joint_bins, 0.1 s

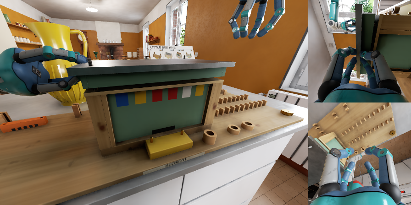R joints 113 85 -98 101 -66 91 18, 431 -384 260, 0 -1 -100, -95 -30 0, 40, tips 0 -26 123, 27 0 123, 0 27 123, -27 0 123. L joints 62 57 -77 105 22 33 97, 434 42 183, 4 -100 9, -72 -9 -69, 10, tips 0 7 121, 15 0 122, 0 -16 123, -9 0 121. Torso joints 482. Base. Head -17 24. Camera 165 -27 210, 87 -27 -41, -30 -96 0

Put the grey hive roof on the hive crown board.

128 128 128 128 128 128 128 81 128 128 128 128 128 128 128 128 128 128 128 128 128 128 128 127 128 128 128 0 128 128 128 128 128 128 128 128 128 128 128 128 128 128 128 128 128 128
